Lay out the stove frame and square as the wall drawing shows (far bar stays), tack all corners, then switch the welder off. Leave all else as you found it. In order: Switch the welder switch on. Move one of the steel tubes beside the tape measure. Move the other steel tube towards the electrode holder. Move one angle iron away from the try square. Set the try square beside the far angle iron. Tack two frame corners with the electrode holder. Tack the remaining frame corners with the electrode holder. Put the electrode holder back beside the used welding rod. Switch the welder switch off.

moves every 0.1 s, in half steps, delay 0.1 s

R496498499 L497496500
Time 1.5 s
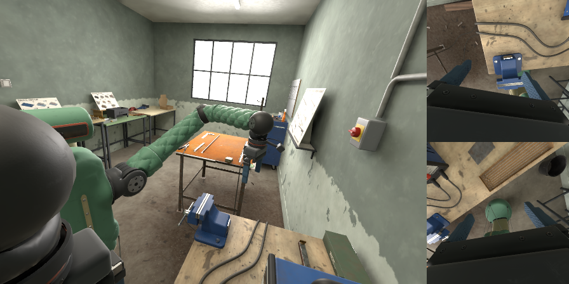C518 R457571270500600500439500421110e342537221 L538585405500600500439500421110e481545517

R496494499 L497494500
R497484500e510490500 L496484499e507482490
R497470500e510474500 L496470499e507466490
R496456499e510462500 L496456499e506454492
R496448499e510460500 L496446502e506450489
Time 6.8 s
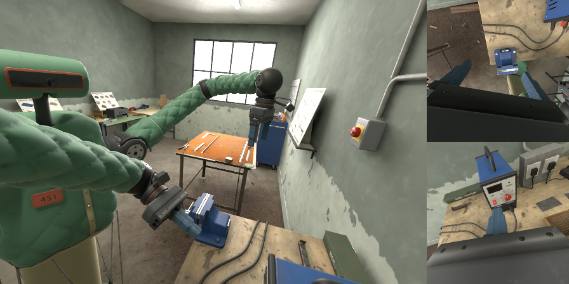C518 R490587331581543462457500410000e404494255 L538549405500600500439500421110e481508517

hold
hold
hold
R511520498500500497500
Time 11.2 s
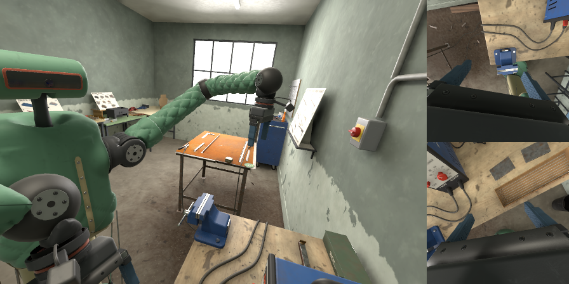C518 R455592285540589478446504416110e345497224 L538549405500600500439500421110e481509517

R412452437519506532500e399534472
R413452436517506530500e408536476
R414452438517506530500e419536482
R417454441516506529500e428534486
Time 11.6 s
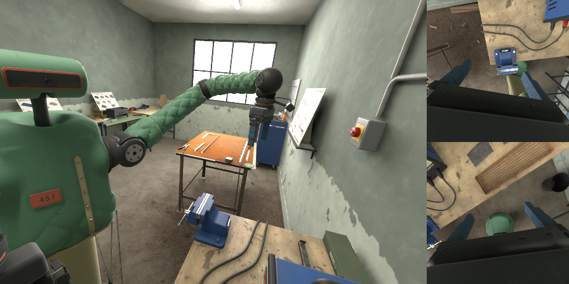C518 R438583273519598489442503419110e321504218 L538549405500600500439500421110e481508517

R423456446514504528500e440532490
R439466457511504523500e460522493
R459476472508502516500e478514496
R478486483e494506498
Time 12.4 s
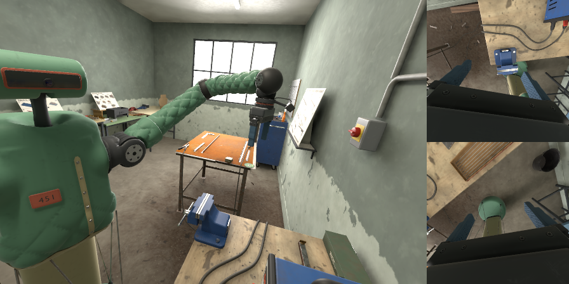C518 R422575262500600500439500421110e304511216 L538549405500600500439500421110e481509517

hold
L496496502
L496498505
L497500508500498500500
L496500509498496499500
L496500512497496500500
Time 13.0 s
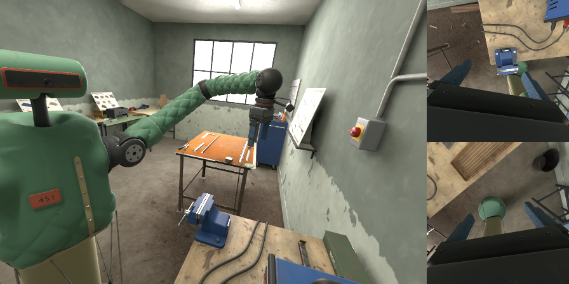C518 R422575262500600500439500421110e304511216 L538549406500600500439500420110e481510518

L498500513497496500500e499502502
L498502516497496500500e498502503
L495502516499496502500e498504506
L496504519499494502500e500510507
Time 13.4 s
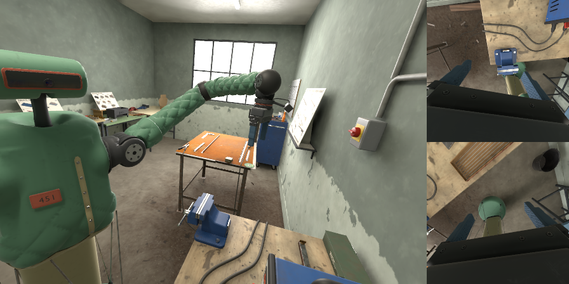C518 R422575262500600500439500421110e304511216 L538550408500600498442498419110e480512521

L497506520497494500500e498512509
L496506522496494502500e496514512
L496506522496494502500e498516513
L496510522496494502500e498518513
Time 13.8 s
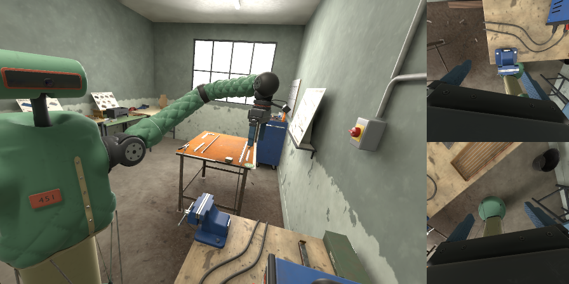C518 R422575262500600500439500421110e304511216 L538552413498600496445496416110e478516525

L495512524496494502500e498520513
L493512522495492504500e498526516
L493512522495492504500e499528514
L495516521495492504500e499528514
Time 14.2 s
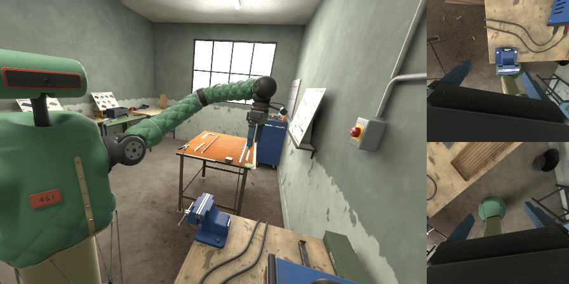C518 R422575262500600500439500421110e304511216 L538555417497600492449492414110e477523529

L495518521495494504500e500530513
L494518518495494504500
L494520515495494504500
L492522514495494504500
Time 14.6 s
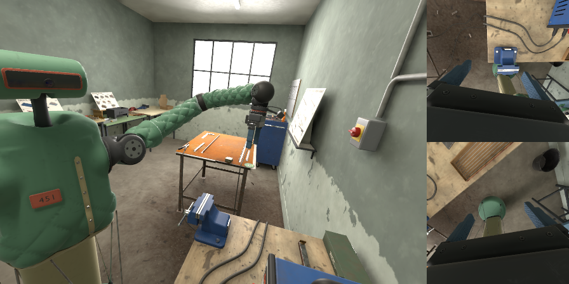C518 R422575262500600500439500421110e304512216 L538559422494599488454486412110e476531534

L490524510495494504500
L490524507494494505500e510540507
L492524504494494505500e514544505
L492526501495496506500e516548505
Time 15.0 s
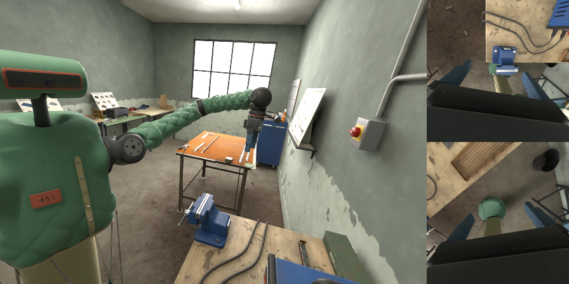C518 R422575262500600500439500421110e304511216 L537564424492598483459481411110e476540537

L490526497495496506500e519550502
L488526493494498505500e524558498
L487524488494498505500e524558498
L488524483495498506500e530560493
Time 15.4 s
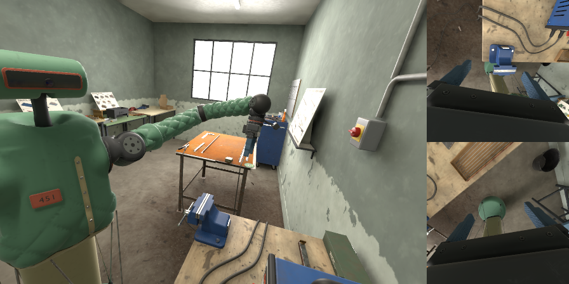C518 R422575262500600500439500421110e304511216 L536570423488597479462476411110e478549539

L487524480496500505500e538568486
L486524475496500505500e539568484
L486520472496502505500e539562481
L484520468496502505500e541560478
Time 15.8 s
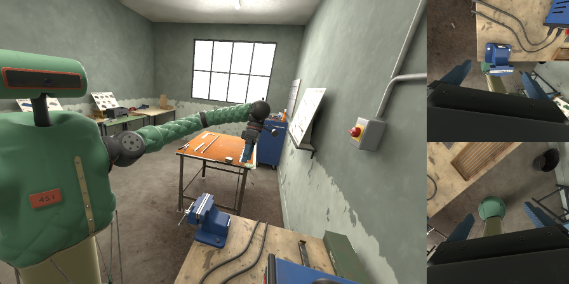C518 R422575262500600500439500421110e304511216 L534576419484596475464471411110e482559538

L483518465496502505500e543562475
L484514461495502504500
L481514458498504503500
L479510457499504502500e547548463
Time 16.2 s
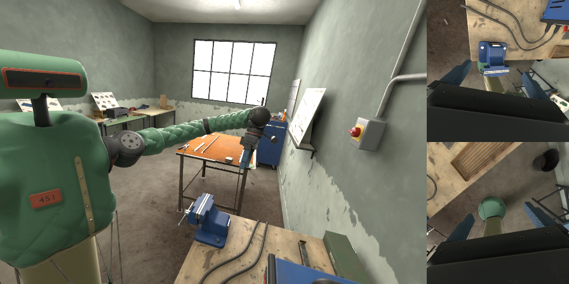C518 R422575262500600500439500421110e304511216 L531580412480594473464467413110e488568534

Re510496500 L479508455499506502500e547542460
L480506453499506502500e547534460
L477504448499506502500e553532452
Re510498500 L475502444502506501500e551524451
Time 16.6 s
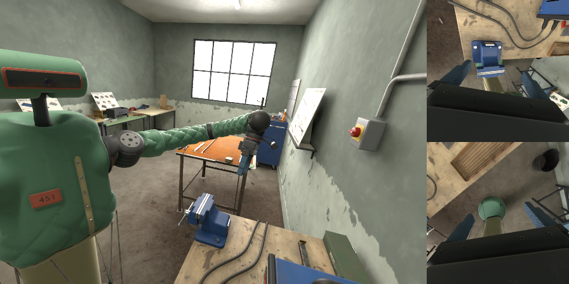C518 R422575262500600500439500421110e304511216 L528583403478594473461466414110e496575528

L474502451502506501500e546518452
L474496451501508498500e547514450
L473496453501506498500e542506454
L473494453501506498500e543506449
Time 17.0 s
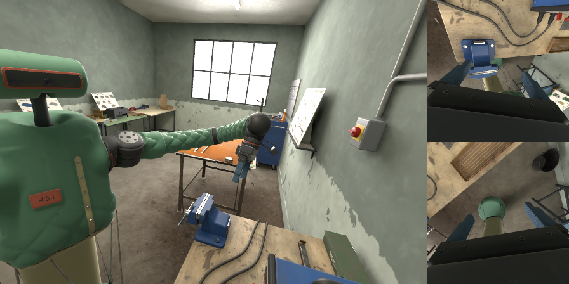C518 R422575262500600500439500421110e304511217 L523584392476594475457467416110e504579519

Re513498500 L473492453504506498500e543500449
L472492454505508496500e543498449
L471490456504506495500e539492451
L471492459504506495500e536488452
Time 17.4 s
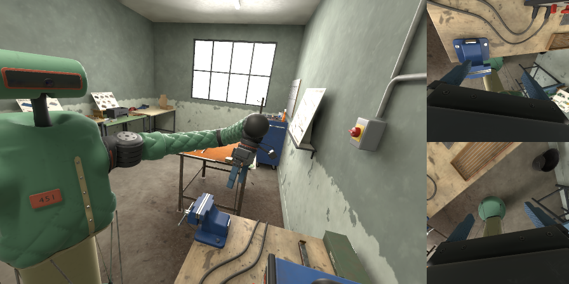C518 R422575262500600500439500421110e304511217 L518583383477595479453470417110e512578510

L471490461504506495500e536484452
Re511496498 L471488461505506494500e533480449
L472488464506506495500e530476453
L472488467506504495500e529476451
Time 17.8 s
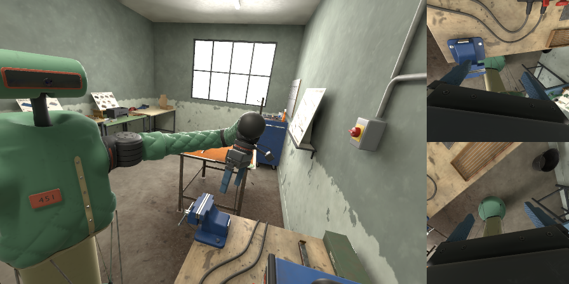C518 R422575262500600500439500421110e304511217 L512582374480596482448474418110e518574501

L474486468505504494500e525474456
L474488471505504494500e523476455
L475488474506504492500e522474457
L475488477506504492500e520472460
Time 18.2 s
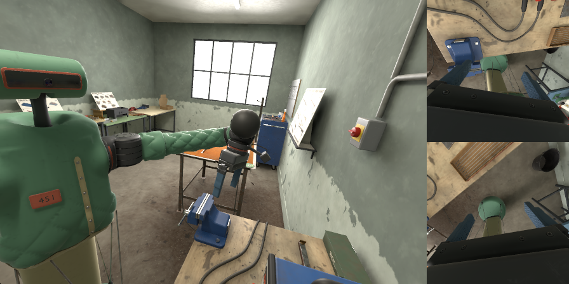C518 R422575262500600500439500421110e304511217 L507580368484598487445480419110e522569493

L477490478505504494500e516468462
L478490479505504494500e515470464
L482490481505502494500e513474465
L482490484505502494500e512476467
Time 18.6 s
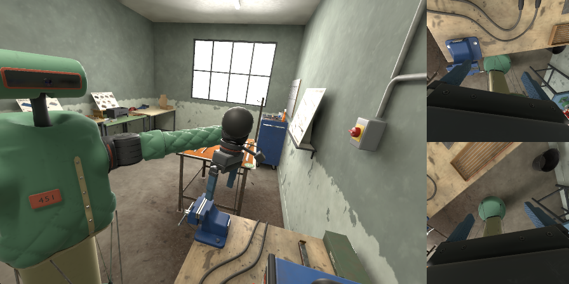C518 R422575262500600500439500421110e304511217 L503578363488599492441486420110e525562486

L482490487505502494500e511476468
L484490488505502494500e510476470
L486492489505502494500e507474473
L484494491505500494500e507476478
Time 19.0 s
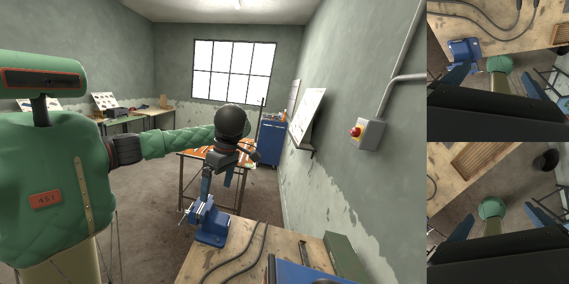C518 R422575262500600500439500421110e304511217 L500577360493600495440492420110e526556481

L486492492502500494500e505482479
L489492494502502494500e504484481
L491494496504502495500e504482481
L491494496
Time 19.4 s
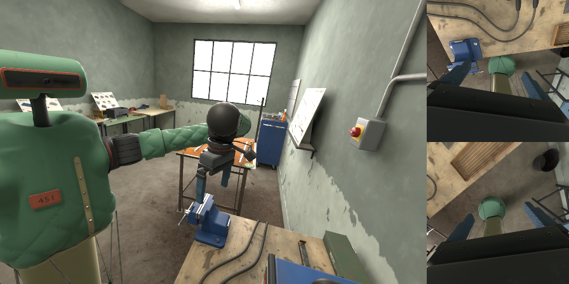C518 R422575262500600500439500421110e304511217 L497576358497600498439497421110e527552478

L492494497501500498500
L494496498501500498500
L496496499502500497500
L496496499e503492490
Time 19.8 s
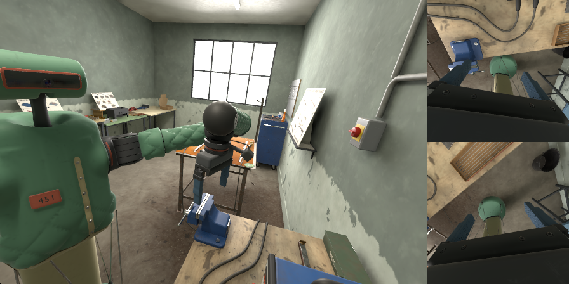C518 R422575262500600500439500421110e304511217 L496575357499600500439499421110e527549476

hold
hold
hold
hold
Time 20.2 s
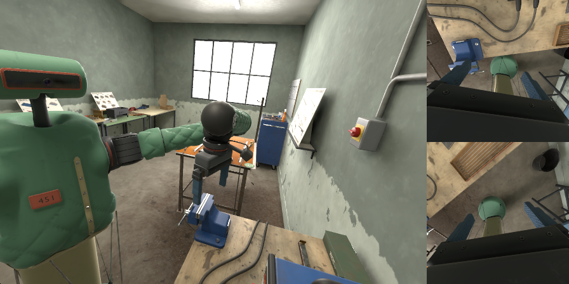C518 R422575262500600500439500421110e304511217 L496575357500600500439500421110e527548475

hold
L496496502
L496494502
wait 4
B498503501
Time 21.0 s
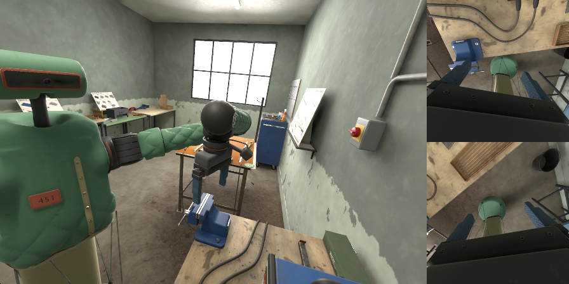C518 R422575262500600500439500421110e304511217 L496575357500600500439500421110e527548475

B496507501
B494510502
B491514503
B489518504
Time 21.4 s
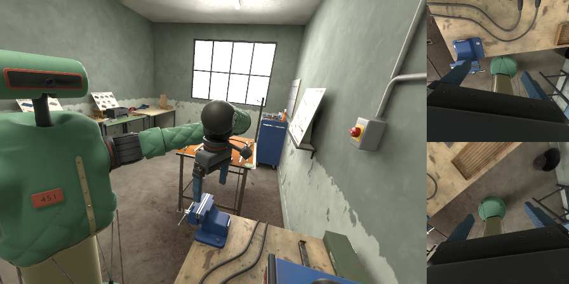C518 R423575264500600500439500421110e305511219 L496575359500600501439500421110e527548479

B487521505
B484525506
L499498504 B482528506
B480533507
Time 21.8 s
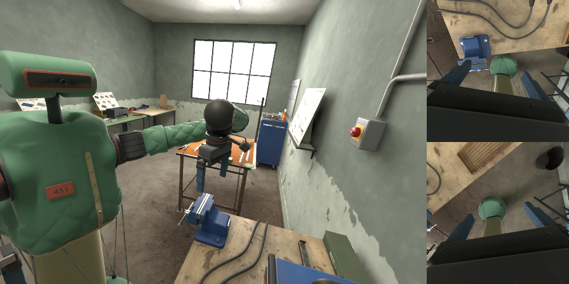C518 R425575276500600500441500420110e308511229 L497575372500600500440500420110e527548491

B479535508
B476538508
B474542509
B472545510
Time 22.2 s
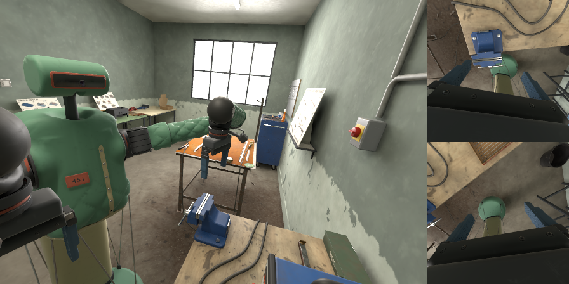C518 R430575294500600500442500418110e313511245 L499575392500600500442500419110e526548512

B471547511
B468550511
B468552511
B465556513
